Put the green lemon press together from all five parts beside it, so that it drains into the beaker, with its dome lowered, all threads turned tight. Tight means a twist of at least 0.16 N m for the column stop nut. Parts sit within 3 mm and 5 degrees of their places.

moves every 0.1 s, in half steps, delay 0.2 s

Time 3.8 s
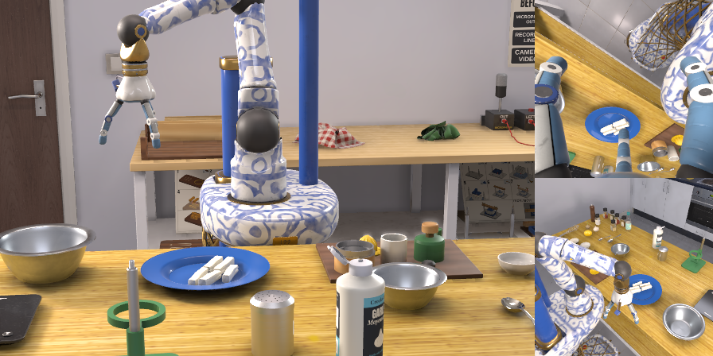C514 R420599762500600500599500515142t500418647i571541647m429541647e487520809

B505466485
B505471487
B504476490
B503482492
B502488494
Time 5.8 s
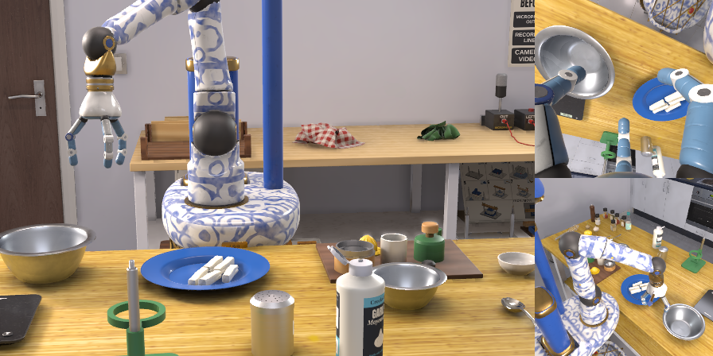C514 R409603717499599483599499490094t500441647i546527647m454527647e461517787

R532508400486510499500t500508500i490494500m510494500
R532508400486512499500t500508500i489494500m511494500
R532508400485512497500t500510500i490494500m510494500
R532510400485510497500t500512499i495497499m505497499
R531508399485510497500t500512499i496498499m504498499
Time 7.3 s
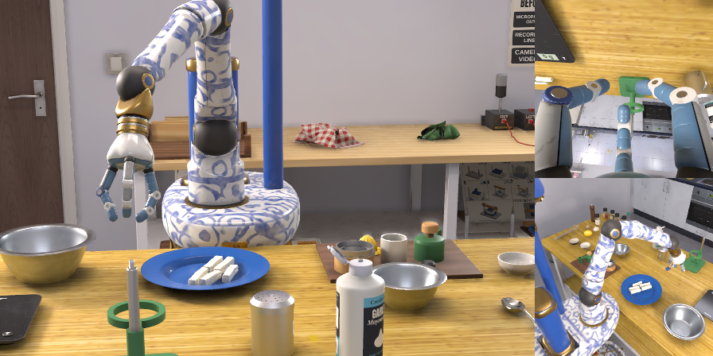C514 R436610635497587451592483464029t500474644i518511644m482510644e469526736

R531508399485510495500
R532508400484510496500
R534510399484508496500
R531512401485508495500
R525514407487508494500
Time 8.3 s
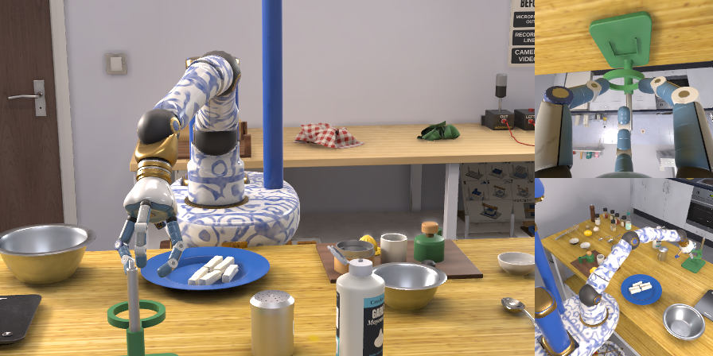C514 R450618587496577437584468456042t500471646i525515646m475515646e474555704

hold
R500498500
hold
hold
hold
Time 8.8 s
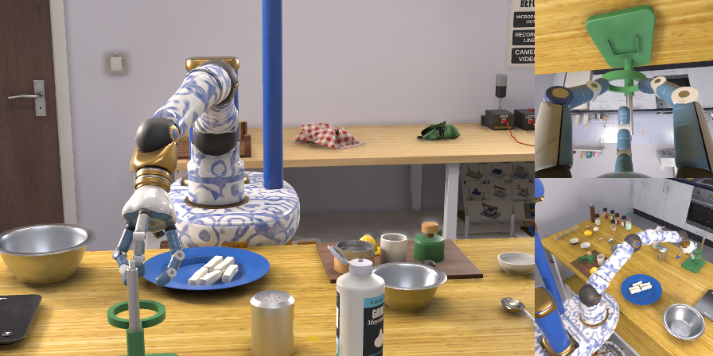C514 R449620584496577436584468456042t500471646i525515646m475515646e473560702

R499514491
R498532485
R498544480
R498544480
R497542483498500501500
R497538488e502532487
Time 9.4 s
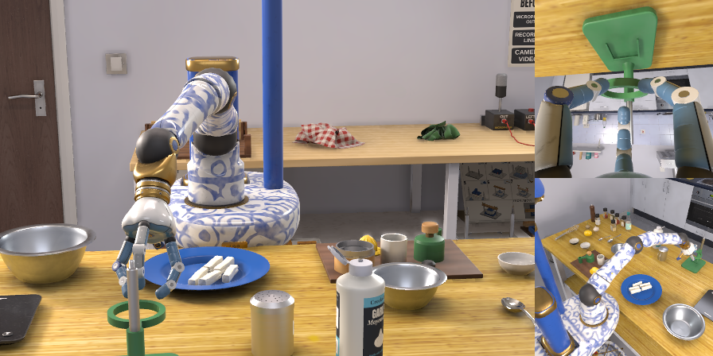C514 R449626581496577436584468456042t500471646i525515646m475515646e472565699

R499532494
R500526500500500500500
R497514511502500499500
R498504517504500500500
R497498523504500500500
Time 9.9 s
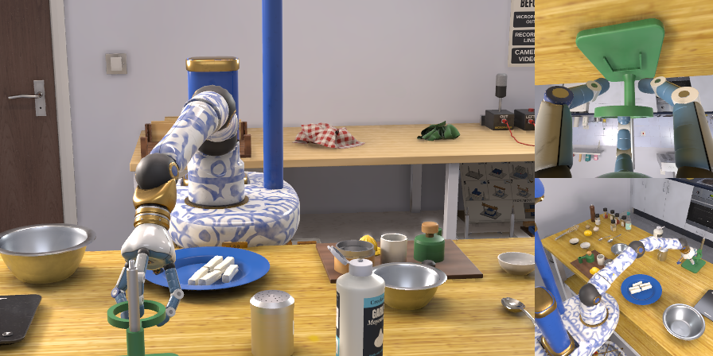C514 R449635578496577436584468456042t500471646i525515646m475515646e471572696

R494498526504500500500
R493496532507500500500
R492496537509500499500
R490492547511500498500m504496498
R490488559513500499500m510491497
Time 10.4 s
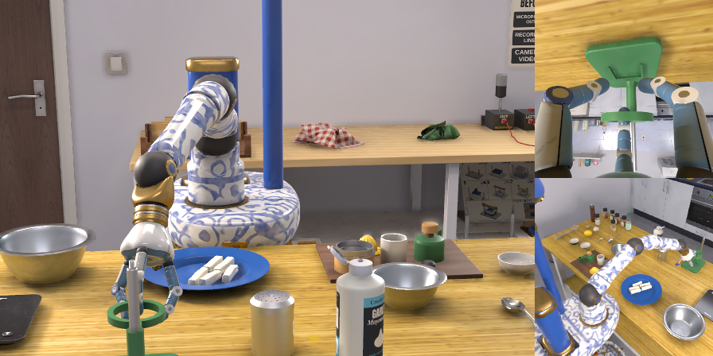C514 R448636584496579438584469455044t500471646i525515646m473517647e472566698

R493486564512504500500m517485495
R499486566511508498500m522482494
R508488565508512498500m525479492
R512490565508516498500m527478491
R519492561509518499500m527479490
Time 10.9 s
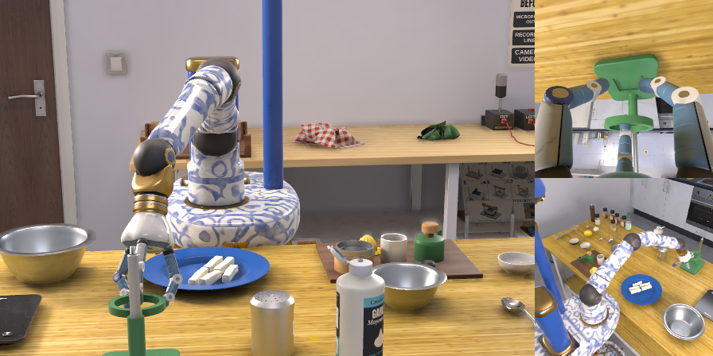C514 R447635597496586449583475450056t500470646i525515646m459527649e475558703

R524492560509518499500m530478488
R531492561508518498500m533478487e549476529
R537492559510520497500m536479485
R541492555508520498500m539479483
R545492553508518498500m541482482
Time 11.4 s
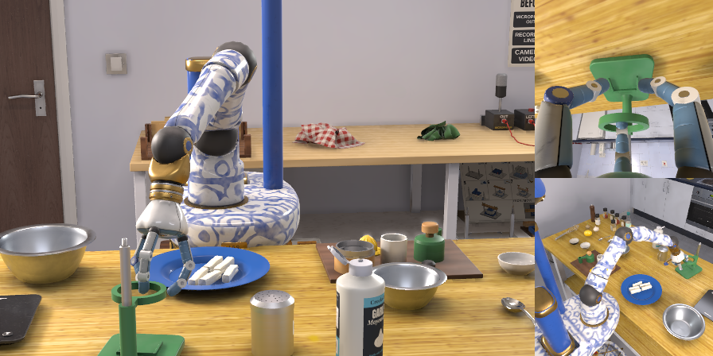C514 R451634609490589456575478438053t500470646i525515646m459520649e484550709

R550494550506518499500m541485482
R557494546506518499500m540488482
R562494543506518499500m540490481
R563496540505516497500m541491481
R559498533505514497500m537493482
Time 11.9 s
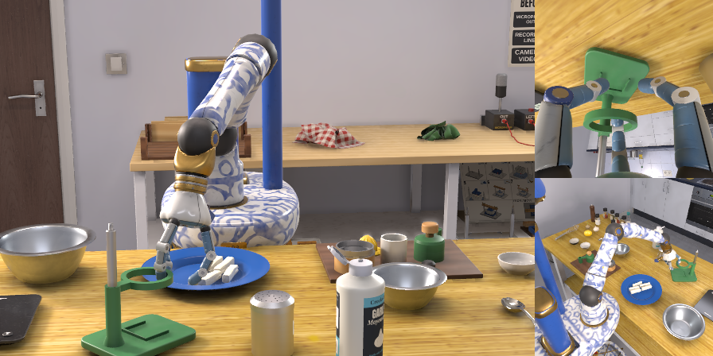C514 R460633621485593465560481423047t500470646i525515646m465508647e495547716

R552496525503512498500m530495484
R544496520504510500500m528497485
R540496516504506500500m528498486
R529498511502502499500m528499487
R520498507m527501488
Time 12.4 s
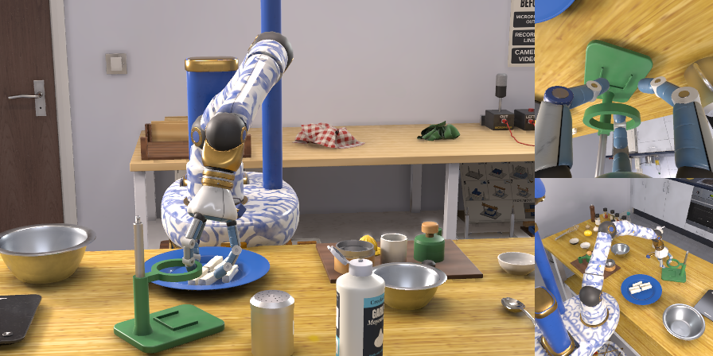C514 R470633628483594470550482415039t500470646i525515646m477506644e503547720

Rm525500489
Rm524501489
Rm523503490
R524498505500500500500m522504491
R537498508500504500500m521505491
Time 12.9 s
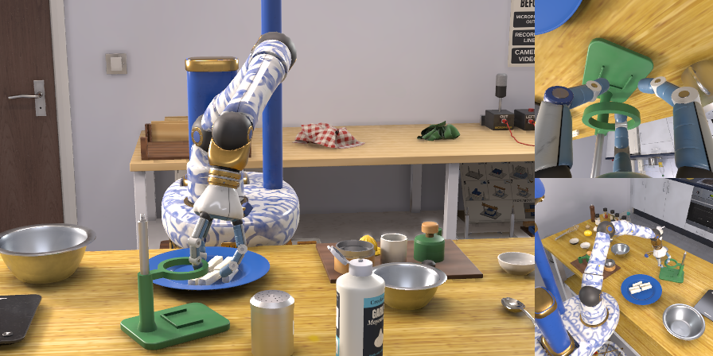C514 R472633629482594472547483414038t500470646i525515646m479507644e504547721

R553498511502510499500m521506492
R565498513502514499500m523506492
R572496516502514499500m524506492e543514519
R576496518501514497500e543514521
R574498519501514497500m528505490
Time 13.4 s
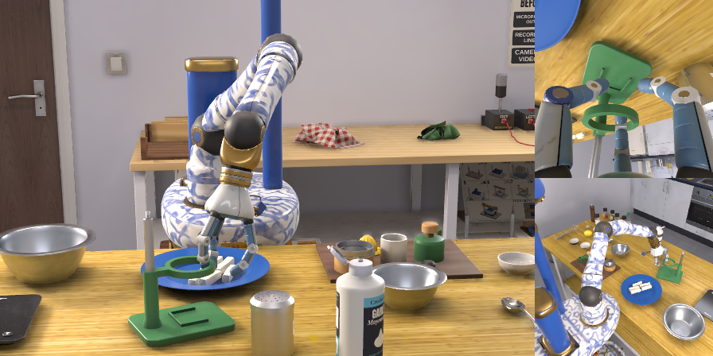C514 R478633631480595475540484410043t500470646i525515646m473511646e508549723

R572498520502514499500
R574498524502510499500m533503488
R572498528502504499500m534501487
R564498530m532498487
R564496534501494497500m533495486
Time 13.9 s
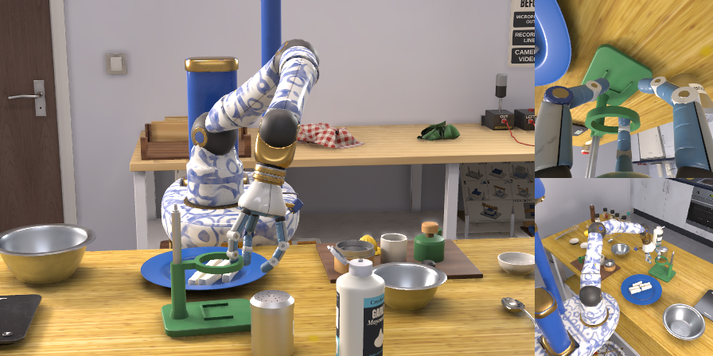C514 R493633636478595479525485404046t500470646i525515646m471519648e517552728

R564496539501490497500m534493485
R562496543502488499500m533488485
R559496546500490500500m532484485
R558496547500490500500m531480484e523490547
R556496548500490500500m531478484
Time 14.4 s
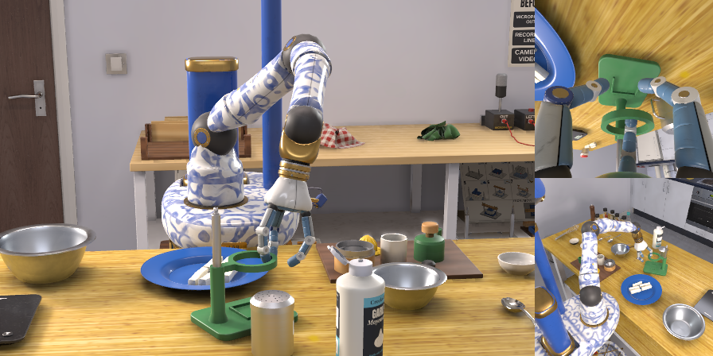C514 R504633643480596479527485405049t500470646i525515646m473529647e521549735

R552496550501490502500m529478484
R548496551500490500500m526480484
R549496552500492500500m526479484
R546496552500492500500m527478484
R542498548m527477484
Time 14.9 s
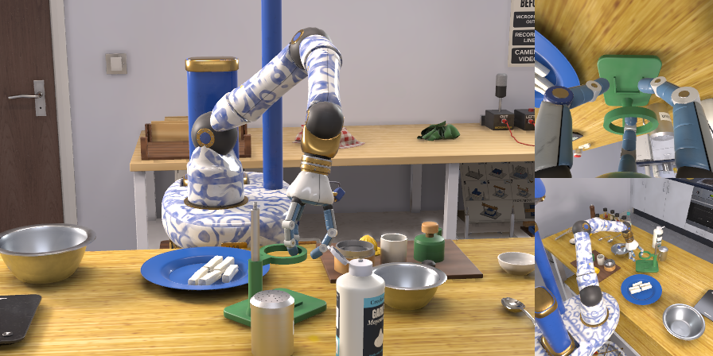C514 R516633654481596477534485407045t500470646i525515646m478525646e525546746

R534498538500494500500
R527498531m522481485
R522498526m522481485
R516498519m523483486
Rm521483486
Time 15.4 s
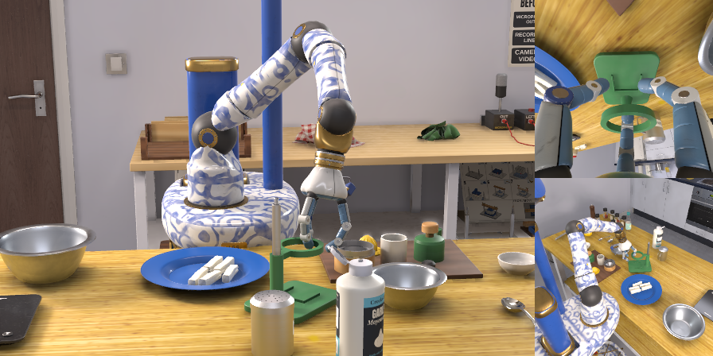C514 R523633663482595476538485409041t500470646i525515646m480518646e526543754

Rm521483487
Rm520483487
R505492504t500495500i505502500m515485489
R496480493t500489500i510505500m508488492
R496460493501498502500t500485500i514508500m500492494
R506434506502494503500t500483500i515509500m490498498
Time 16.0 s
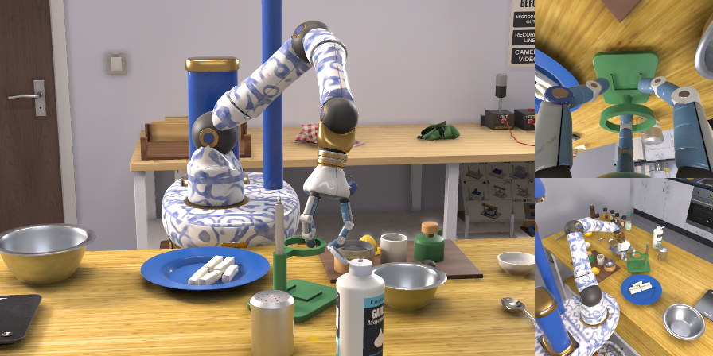C514 R524633664482596477539485409042t500469646i526515646m480516645e526543754

R523432519503486510500t500484500i515509500m479508504e496484530
R538456529505470520500i510506500m475517506e512500532
R551480535510458529500m480516505e520512530
R554496538514452531500m487511502e525518523
R553502539515450533500
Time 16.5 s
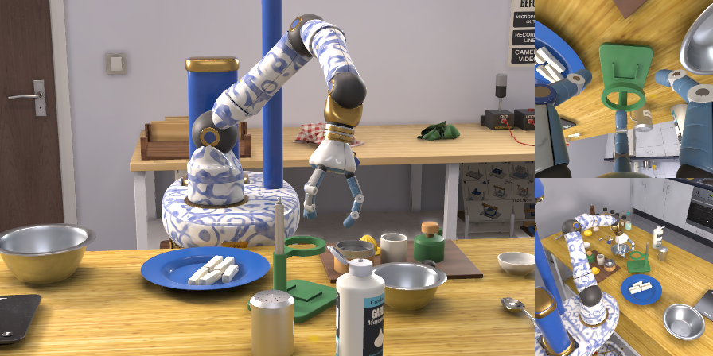C514 R526620666479595477547489412076t500448647i544526647m469513643e525540758

R553504539517452534500
R553506539520452535500m499501500
R552506537522454534500
R553504539522454534500
R553504539525456534500
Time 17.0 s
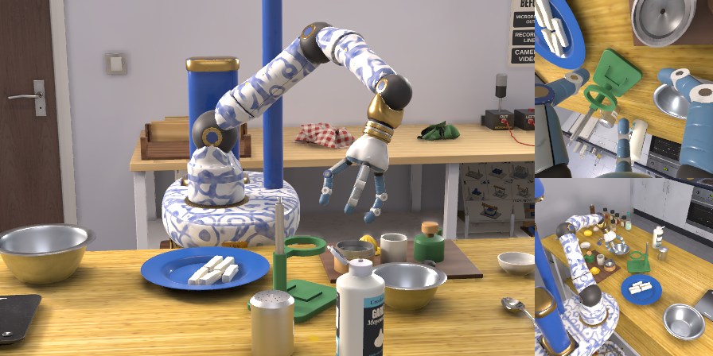C514 R541619677460589476581522446094t500445646i548528647m452527647e531545763

R552506537526458533500
R551506535528458532500e528544496
R548506535529460530500e529546495
R542504533528466528500e524542490
R537508527524472525500
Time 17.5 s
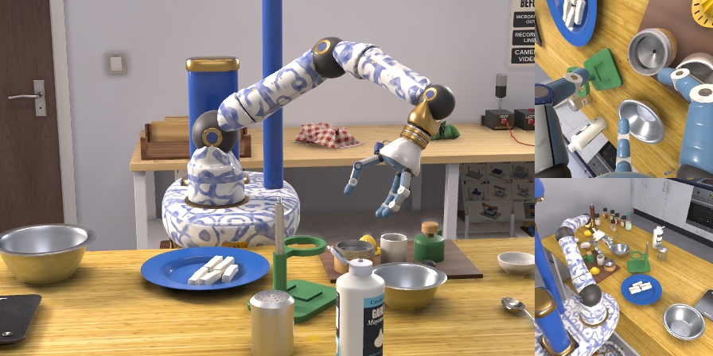C514 R555620687444579475583556491095t500444646i548528647m452527647e538555763

R529516522518478519500
R521522516513484514500
R509524508508492507500
R504520502504498502500
R500510500
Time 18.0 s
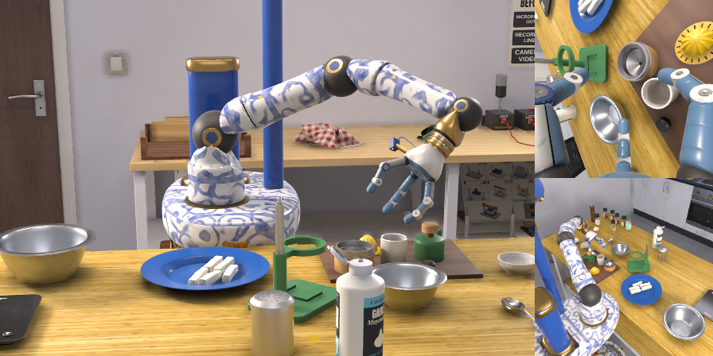C514 R564623694435571475568570522095t500444646i548528647m452527647e543565761

hold
R500500500
hold
hold
R498514501t500505500i496497500m504498500
R496528500
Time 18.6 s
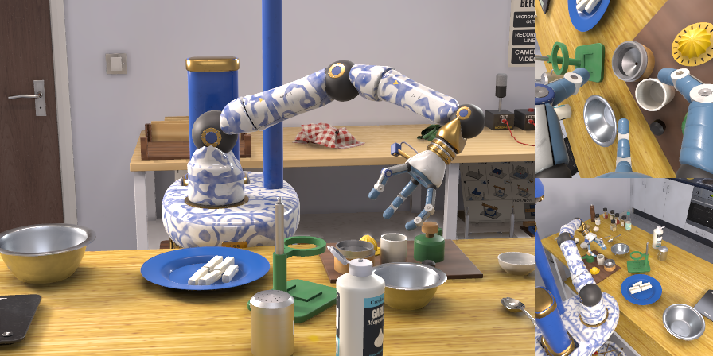C514 R565626695434571475567571524095t500444646i548528647m452527647e544567761

R496536500i496497500m504498500
R497538502t500501500i498499500
R498536501t500505500i493496500m507496500
R500532500t500502500i498499500m502499500
R498526501t500505500i494497500m506497500
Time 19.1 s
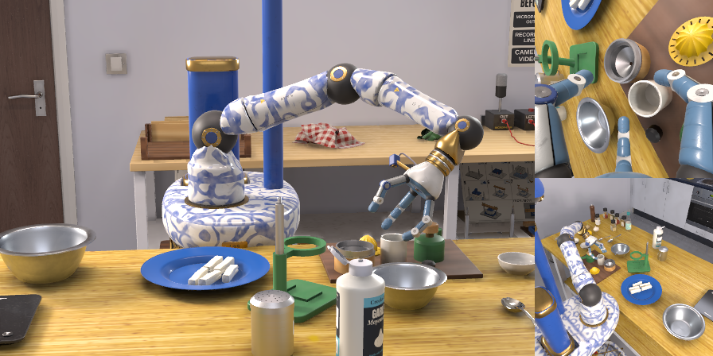C514 R564633695434571475566571524085t500449646i544525647m456525647e545569761

R498518501t500499500i502501500m499501500
R500510500t500499500i502501500
hold
hold
hold
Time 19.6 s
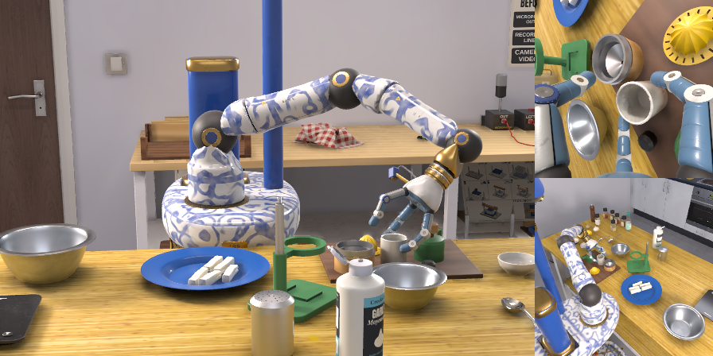C514 R564639695434571475567571524078t500452647i541523647m460523647e546572761

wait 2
Rt500488500i493496500m507496500
Rt500496501
Rt500497501i493496500m507496500
Rt500499501i493496500m507496500
Rt500497501i493496500m507496500
Rt500497501i493497500m507496500
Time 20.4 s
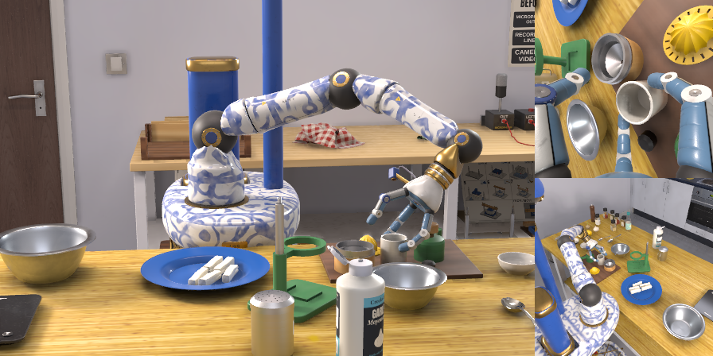C514 R564639695434571475567571524076t500445647i536521647m464521647e546571761

Rt500497501i492497499
Rt500496501m507498499
Rt500496501i493498499
Rt500495500m507499499
Rt500495500
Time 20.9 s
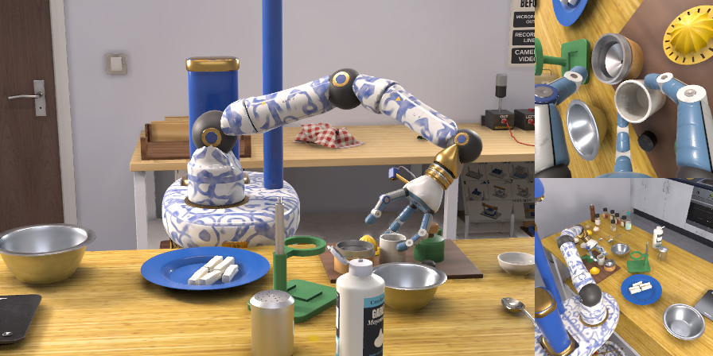C514 R564639695434571475567571524075t500440649i533518647m466518648e546572761

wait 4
R497498499
hold
hold
hold
R500476500
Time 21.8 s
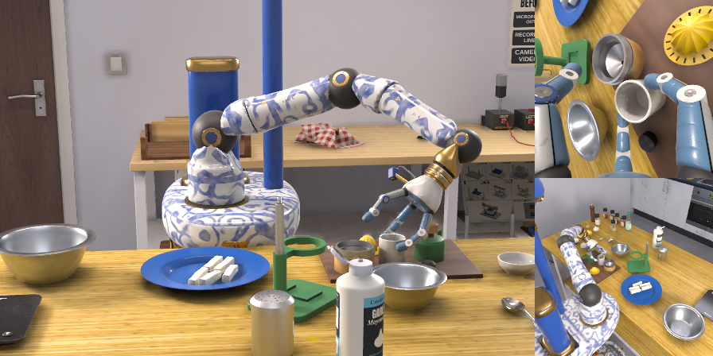C514 R564639695434571475567571524079t500434649i533518648m466518648e546571761

R500452500
R499430498
R492420491e487472498
R475430466
R457452442
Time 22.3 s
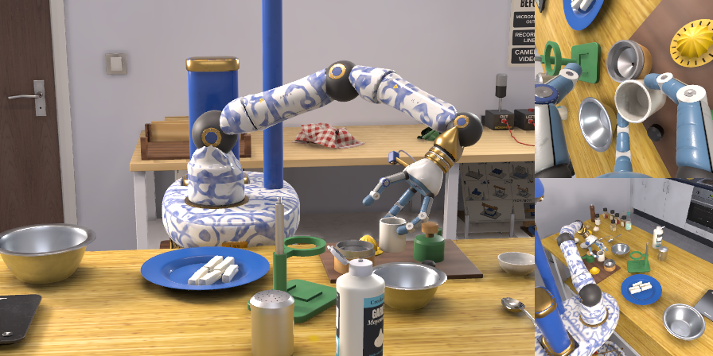C514 R563628694434571475567570524079t500434649i533518648m466518648e544567761

R444476424
R438492418500500500500
R436502417
R438508418
R440520421
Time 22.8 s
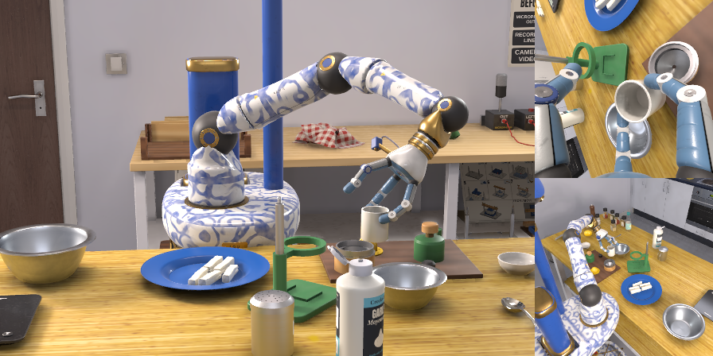C514 R550619677434571476567570524079t500434649i533518648m466518648e539561754

R445530430499498498500e495514464
R458542452
R472546475
R482542489
R488530495
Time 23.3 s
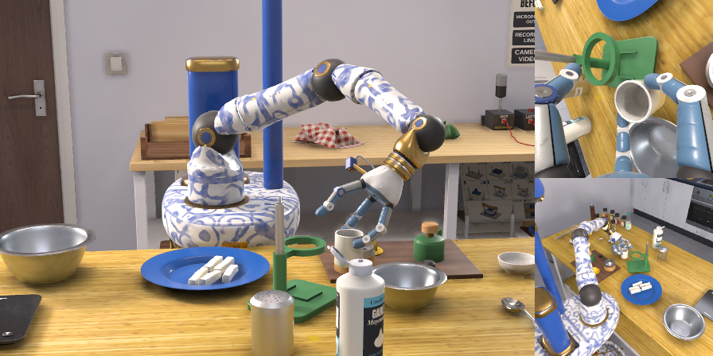C514 R536627659435572476567570525079t500434649i533518648m466518648e537564743

R496514500
hold
R500500500
hold
hold
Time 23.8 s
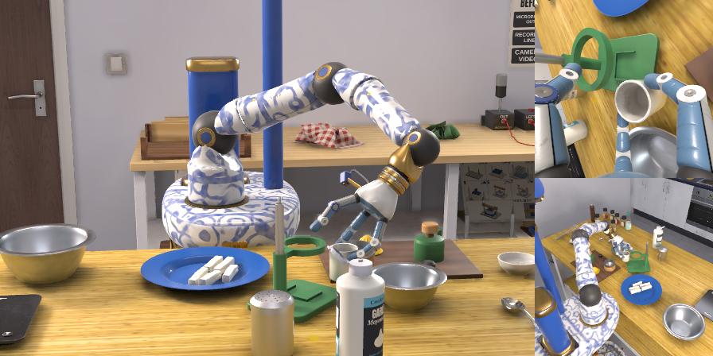C514 R534633658435572475567570525079t500434649i533518648m466518648e537566742

hold
R484506496
R466514490
R454512485
R452506484
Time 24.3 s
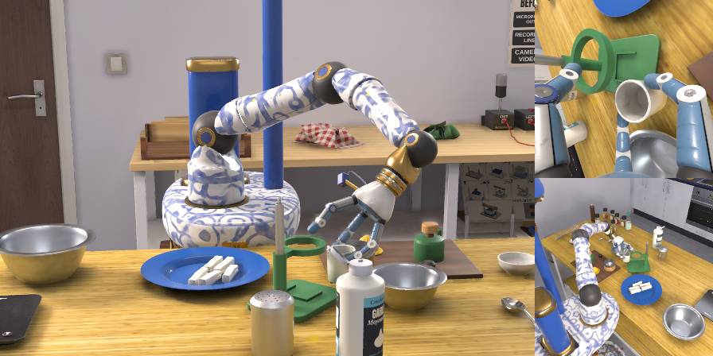C514 R533633658435572475567570525079t500434649i533518648m466518648e537565742

R449502484
R448500482
R450500483
R459502485
R474506492
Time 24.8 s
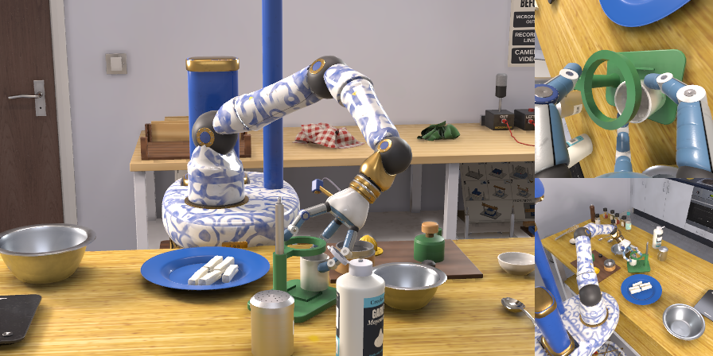C514 R519635652435572475567570525079t500434649i533518648m466518648e534562740

R489508497
R498508501
R500508500
hold
hold
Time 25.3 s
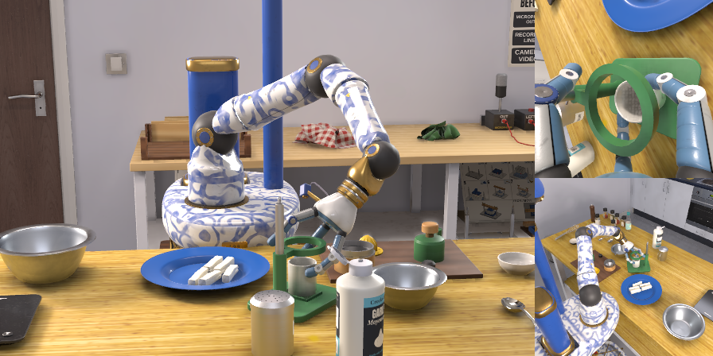C514 R514637651435572475567570525079t500434649i533518648m466518648e533561738

hold
Rt500498500i497499500m504499500
R500498500t500501500i499500500m501500500
R500496500t500499500i501500500m499500500
R504496502t500499500i501501500m498501500
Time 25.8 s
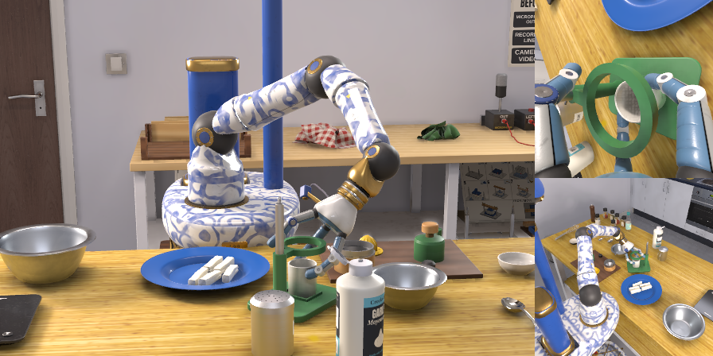C514 R514638651435572475567570525080t500433649i534518648m466518648e533562738

R518494508t500497500i502501500e509508508
R539490515t500497500i502502500m498502500
R556482521t500493499i510506499m491507499
R567470524t500490498i518512499m482512499
R564456523i520512499m481512499
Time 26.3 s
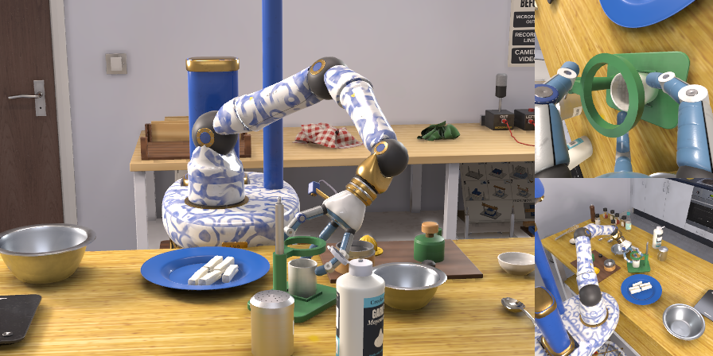C514 R520636653435572475567570525086t500431649i536520648m463520648e534562740

R557446522t500497499i514509499
R547438528503502494500t500502499m494504499
R538442538507502484500t500504499
R529468557513500467500t500505500
R522500573518500452500t500504500e454414541
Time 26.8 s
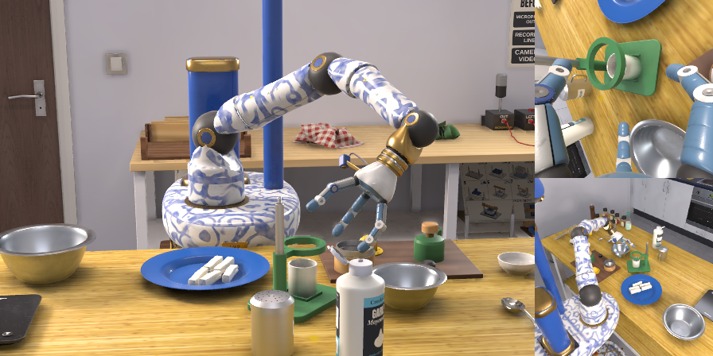C514 R535623660437574476570567525122t500424647i557533647m443532647e535560744

R518516579520500447500t500504500
R517518578520502447500t500504500
R514518573520502451500t500505500
R511518563519500457500t500504500
R510522550514500464500
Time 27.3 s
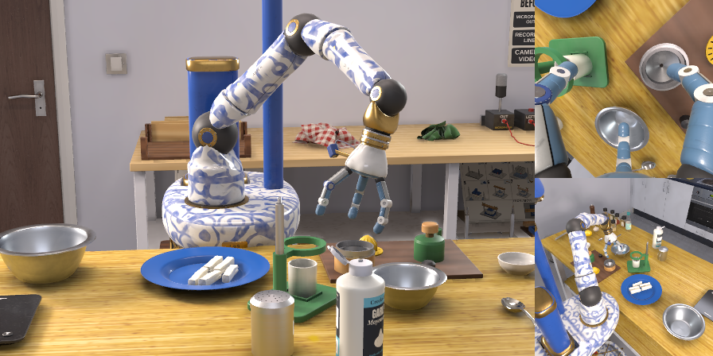C514 R542624680475596490590527533118t500431647i557533647m443533647e522539753

R508526537510502473500
R503528521507502484500
R501526509505500493500
hold
R500504500
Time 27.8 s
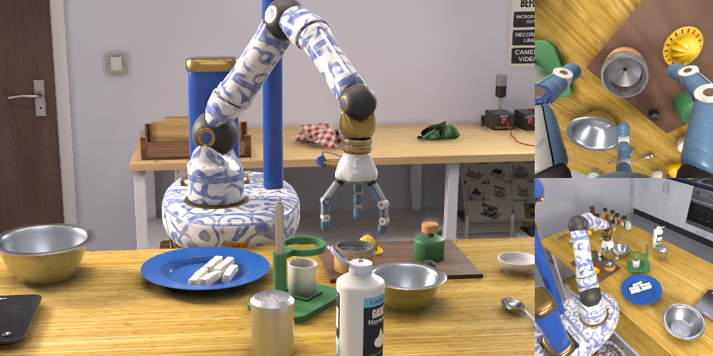C514 R545631691499600499594501534116t500434647i557533647m443533647e511530754

hold
hold
R500516500t500502500i498499500m502499500
R499532498t500504500i496498500m504498500e516512495
R499540498500498500500i496498500m504498500e519514493
R498538501t500503500i496498500m504498500e515514494
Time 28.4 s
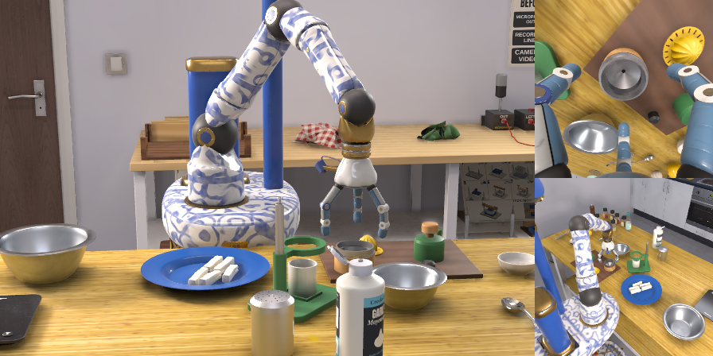C514 R545634691500600500594500535115t500434647i557533647m443533647e511531753

R498530501t500502500i496497500m504498500
R500522500t500502500i496497500m504498500
R500512500t500503500i495497500m504498500
Rt500503500i495498500m504497500
Rt500504500i495498500m504497500
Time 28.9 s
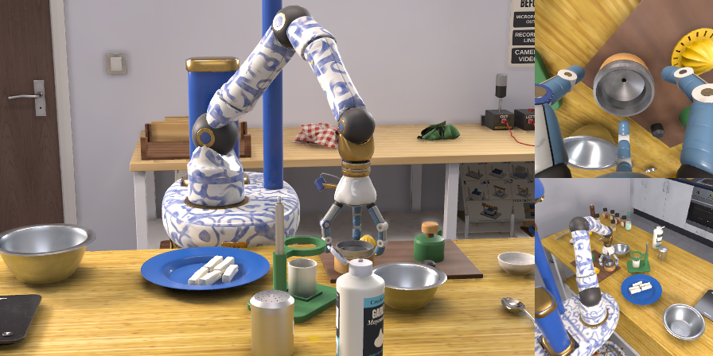C514 R545643691500600500593500536103t500439647i551529647m449529647e515535751

Ri495498500m504497500
Rt500504500i496497500m504498500
Rt500504500i496497500m504498500
Rt500504500i496497500m504498500
Rt500503500i496498500m504498500
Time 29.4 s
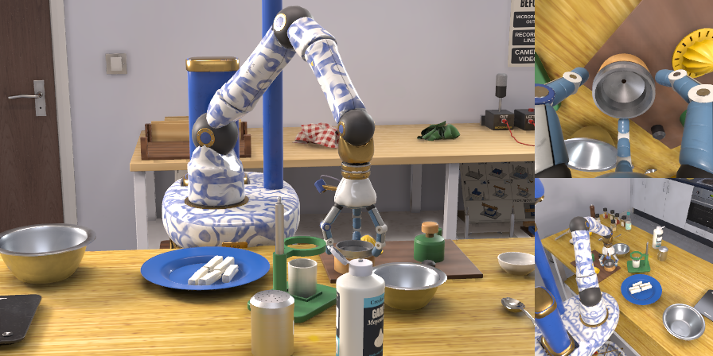C514 R545644691500600500594500535090t500444647i544526646m455526647e515535751

Rt500504500i496498500m504498500
Rt500505500i496498500m504498500
Rt500505500i499500500m501500500
Rt500505500i501500500m499500500
Rt500501500i499499500m501499500
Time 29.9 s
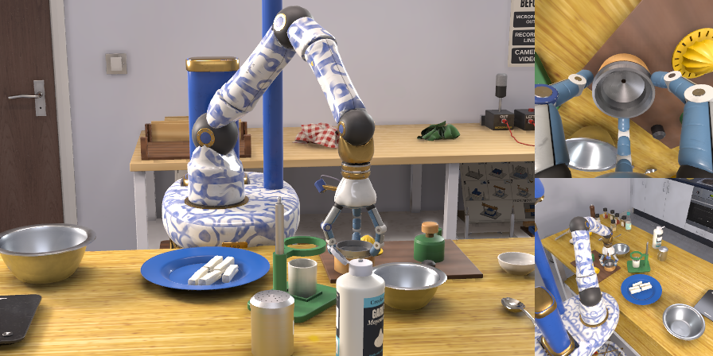C514 R545643691500600500594500535079t500450647i540523647m459523647e515535751

Rt500504499i492496499m508495499
Rt500508499i487493498m514492498
Rt500511498i484491496m517491496
R500496500i485492497
R500480500t500511498m515492497
R499456498
R494434494
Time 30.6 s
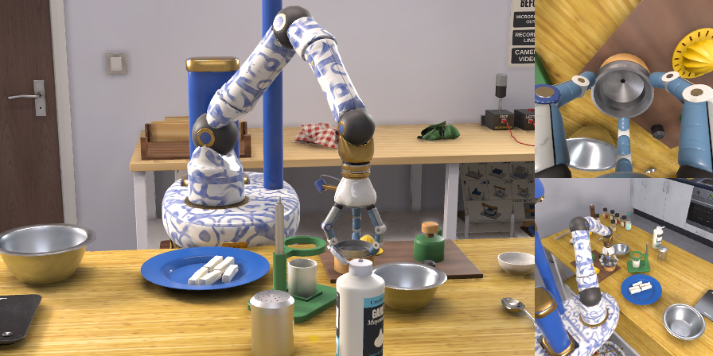C514 R545643691500600500594500535074t500454646i538521646m461522646e515535751

R489422485
R475424466
R462432446
R451446431e488500475
R446456427e493508467
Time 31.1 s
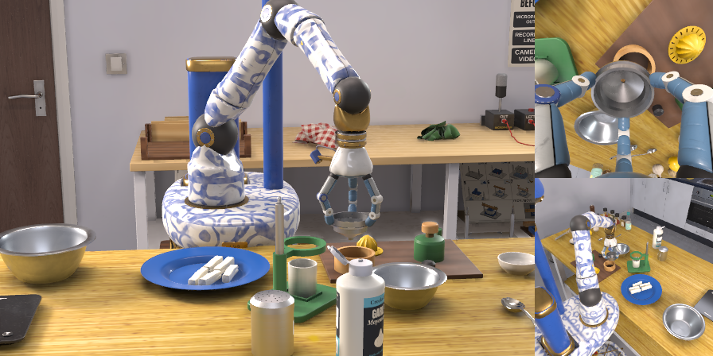C514 R541625686500600500594500535074t500454646i538521646m461522647e508530753

R444464424e492512458
R440468421e492516454
R441474423
R446478427
R454488437
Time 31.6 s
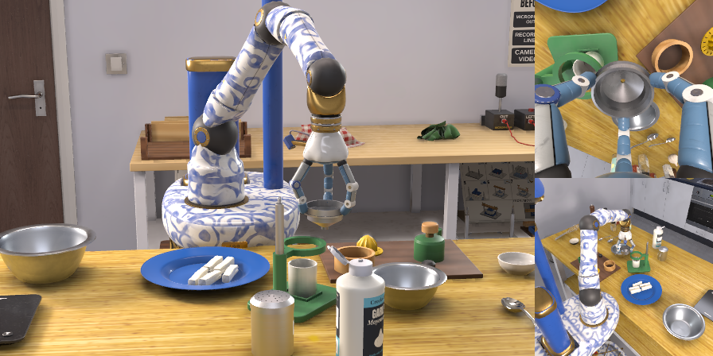C514 R526614665500600500594500535074t500454646i538521646m461522647e505532743

R464498449497502499500
R477508469
R489514485i485494497m515491497
R494510494
R497504499
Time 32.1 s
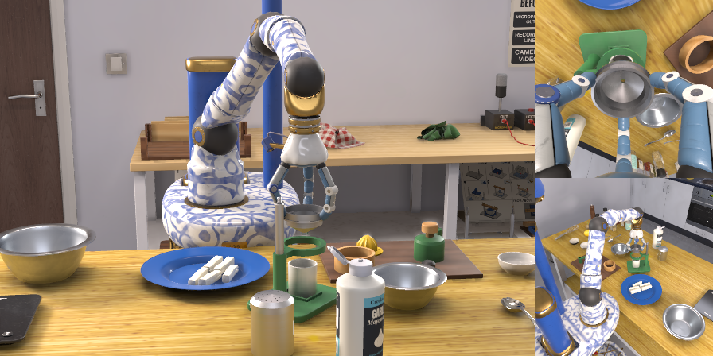C514 R517613652500600500594500535074t500454646i538521646m461522647e503537732

hold
hold
R500512500
R500524500500498500500
R500528500
